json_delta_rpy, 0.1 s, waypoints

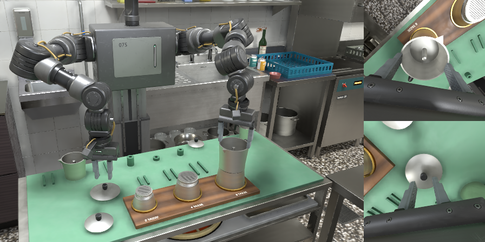R 542 -238 89, 0 0 -100, -41 -91 0, 34. L 653 200 202, 0 0 -100, -74 -67 0, 91. Base. Camera 1506 -350 727, -84 35 -41, 37 93 3

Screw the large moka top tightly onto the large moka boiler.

{"right": {"position": {"x": 1.2, "y": 0.7, "z": -1.1}, "rotation": {"roll": -0.1, "pitch": 0.0, "yaw": -0.2}}, "left": {"position": {"x": 0.3, "y": 0.3, "z": -15.9}, "rotation": {"roll": -0.3, "pitch": 0.3, "yaw": -21.4}}}
